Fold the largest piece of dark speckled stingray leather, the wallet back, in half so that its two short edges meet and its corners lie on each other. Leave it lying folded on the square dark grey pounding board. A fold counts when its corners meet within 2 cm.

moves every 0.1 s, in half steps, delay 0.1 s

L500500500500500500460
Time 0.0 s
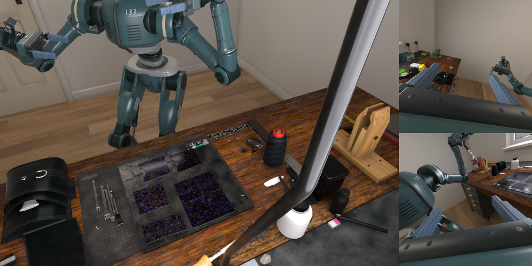C540 R376595488598518499497509400110e314633546 L467555461412507452452503588110e528624492

L504508489501500498460
L511520472503498499460
L519538452503496497463
L525550433506496495500
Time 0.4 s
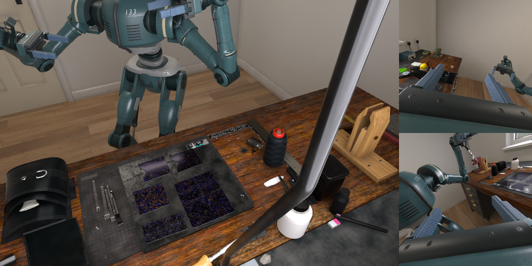C540 R376595488598518499497509400110e314633546 L468557458413509452452503588086e527625493

L530560419507494492500
L532566412507494492500
L534570412507494492500
L534570410507492492500
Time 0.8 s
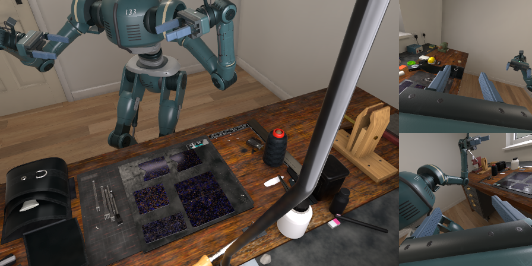C540 R376595488598518499497509400110e314633546 L474568443415514450449502586062e525631495

L534570412507492490500
L534570412509492490500
L536572413509492490500
L535572415509492490500e495494490
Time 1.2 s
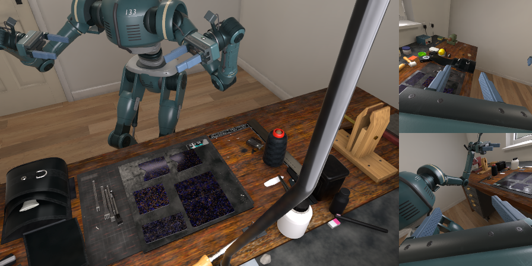C540 R376595488598518499497509400110e314633546 L482585423419524447445500583062e525633496

L535572415508490488500
L533574416510490488500
L533576416510490488500
L532576418510490488500
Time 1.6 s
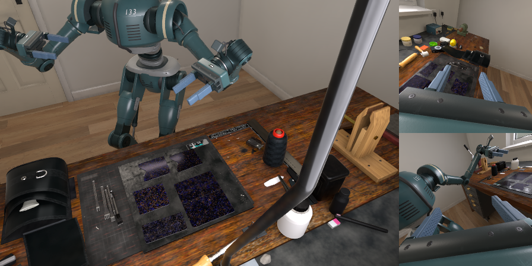C540 R376595488598518499497509400110e314633546 L489600405424534444440498580062e524631493

L531578420511488487500
L533580422513488485500e480478469
L532584424513486485500e476476463
L529590427516486484500e472474462
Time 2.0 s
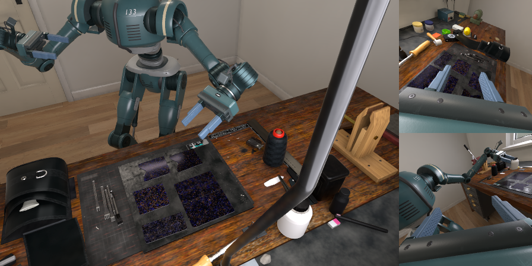C540 R376595488598518499497509400110e314633546 L496617389432546442434498575062e522626488

L529592436517484480500e473472464
L525590447517482478500e473476466
L518576464515484479500
L510558480513486485500
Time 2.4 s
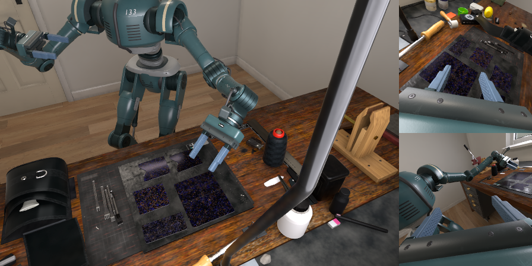C540 R376595488598518499497509400110e314633546 L502636377446561442427499568062e516621480

L507534492509490490500
L503514497504496495500
hold
L498498499
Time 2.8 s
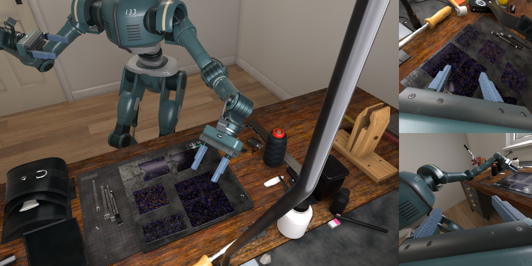C540 R376595488598518499497509400110e314633546 L503643375453567443423500564062e514620479

hold
L492512498
L481532494500502500500
L473548492500504500500
L475550492
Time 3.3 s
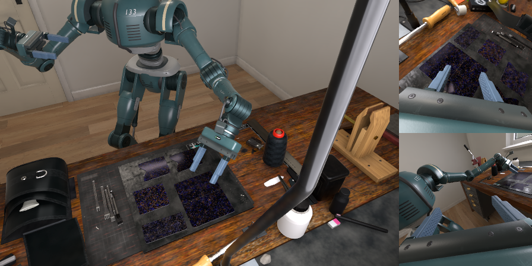C540 R376595488598518499497509400110e314633546 L501645375452567443424500564062e513621478

L485542495
L494532498
L500522500
L500516500
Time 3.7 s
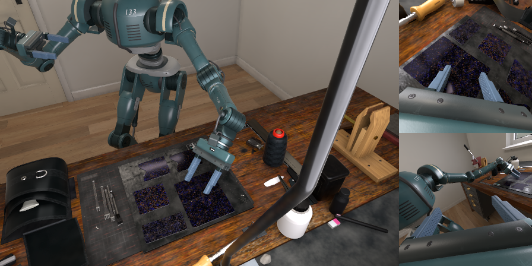C540 R376595488598518499497509400110e314633546 L498653373451567444424500565062e510623478

L499514502
hold
hold
hold
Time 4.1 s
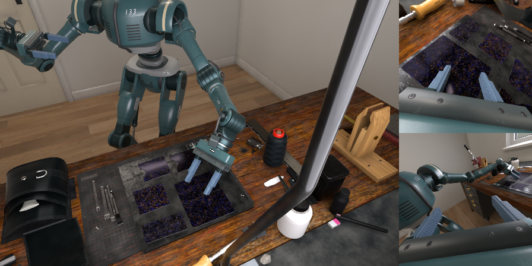C540 R376595488598518499497509400110e314633546 L498655373451566443424501565062e510623478

L503510503503492499500
L507506504504484499500
L512506508504476499500
L518506510503468499500e519536533
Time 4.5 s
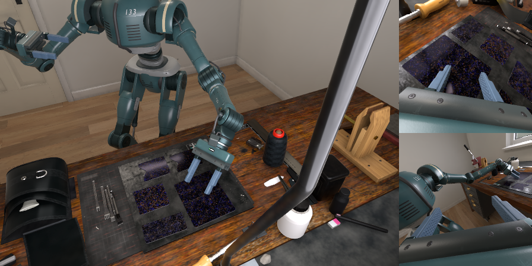C540 R376595488598518499497509400110e314633546 L498655374455566440420500560062e511625480

L523506514503464499500
L523506514503462499500
L524506512503460499500
L524506510502460501500
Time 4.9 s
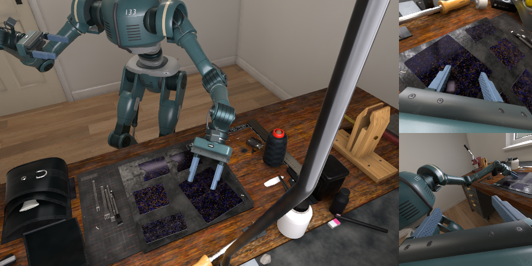C540 R376595488598518499497509400110e314633546 L501655376471566431408500539062e515632487

L524506510502462501500
L524506510502464501500
L520506508502470501500
L517504507502476501500
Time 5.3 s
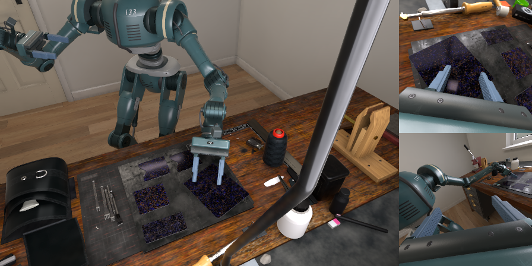C540 R376595488598518499497509400110e314633546 L505654378489566426401500514062e517635491

L509496505503488499500
L501486503503500499500
L493478502501516498500
L488478505501530498500
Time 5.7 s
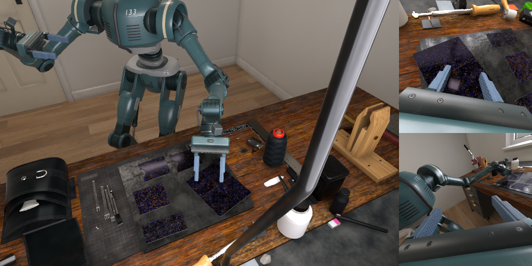C540 R376595488598518499497509400110e314633546 L507653378493567426400501509062e518635491

L485486508501538498500
L481492509499540497500
L481496507497538497500e502492494
L484500505499536497500e497492491
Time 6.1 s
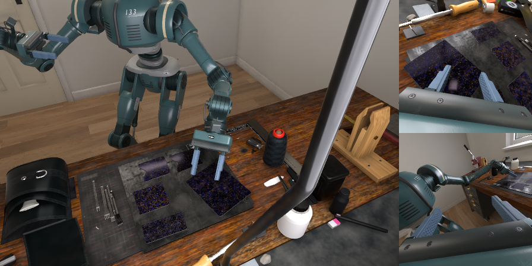C540 R376595488598518499497509400110e314633546 L503650380476567430406503535062e521632491

L489504503499526497500e495494490
L496504501501514498500
L498502499500506500500
hold
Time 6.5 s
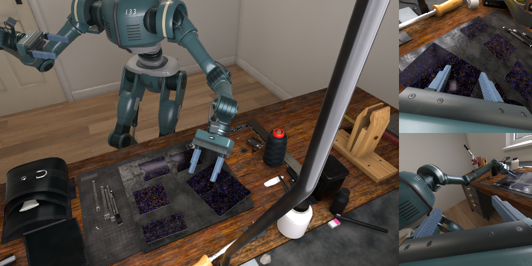C540 R376595488598518499497509400110e314633546 L501651380466567434413504549062e520631490

hold
hold
L516508501
L533516502501500503500
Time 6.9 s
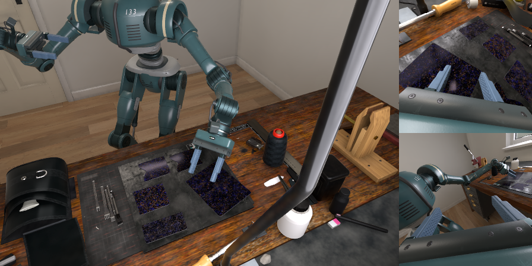C540 R376595488598518499497509400110e314633546 L501651380465567434413504550062e520631489

L532520499
L518520497501500503500
L505516497
L503510499502498501500
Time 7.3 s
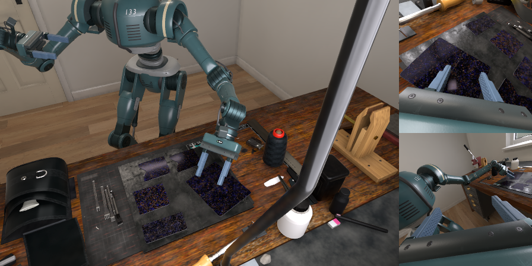C540 R376595488598518499497509400110e314633546 L506655380464567435413502550062e520630490

L501508498500490500500
L501508496501482498500
L502508492501476498500
L501508490501472498500
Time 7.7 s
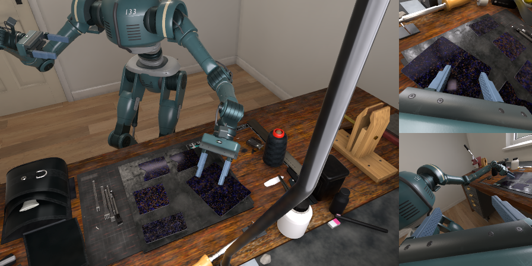C540 R376595488598518499497509400110e314633546 L507655380469567432410501543062e520631491

L501508490501468498497
L501508490501468498490
L500508492501470498500
L504508493501472498508
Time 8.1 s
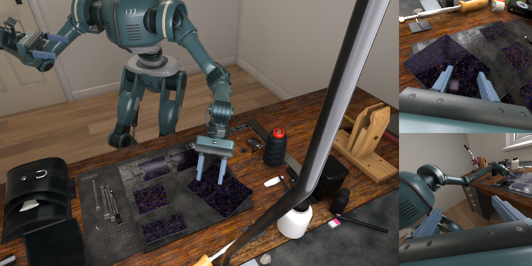C540 R376595488598518499497509400110e314633546 L507655378482567428403501526054e520633491

L502508494
hold
L497508497502498501500
hold
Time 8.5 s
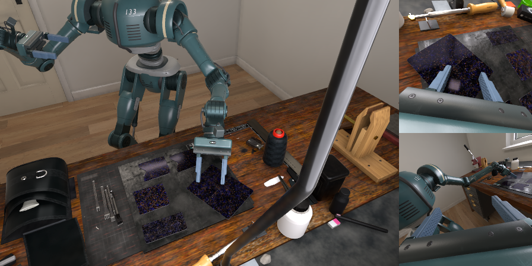C540 R376595488598518499497509400110e314633546 L508654378491566426401502514061e519634491

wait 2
L498510499500498500500
L498512499500494500500
L498512499502488501500e487514500
L497512501502482501500e484516499
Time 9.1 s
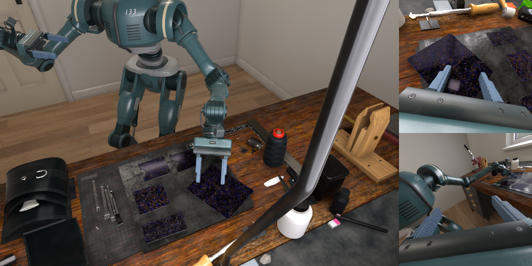C540 R376595488598518499497509400110e314633546 L508655377491566426401501512061e518634491

L499512502502476501500
L501514504503474499500
L501514503504476499500e491502495
L501514503504478501500e499494496
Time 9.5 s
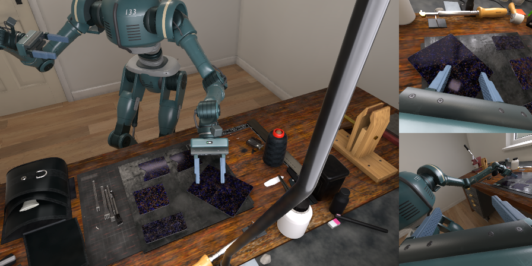C540 R376595488598518499497509400110e314633546 L508654378502566425400501497062e516637491

Le501494496
hold
L501514503504496499500
hold
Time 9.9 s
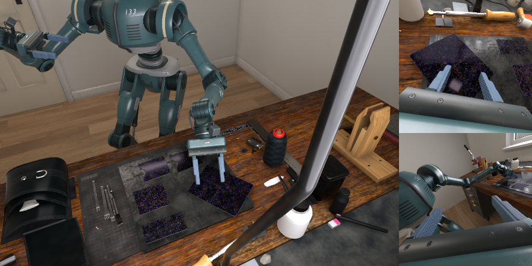C540 R376595488598518499497509400110e314633546 L508654378509566425401500489062e516636490

hold
L499500502502502501503
L499488504502506501500
L497478503503516499500
